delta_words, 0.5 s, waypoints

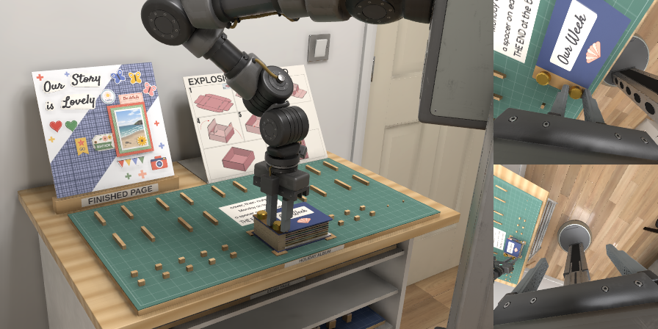R 604 130 1012, 0 100 0, 95 0 -30, 110. L 83 533 1035, 0 100 0, 72 0 -70, 27. Base. Camera 1448, 1 37 93, 100 -3 0

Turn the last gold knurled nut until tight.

R right 0 L near 1 ccw 66 B500500500
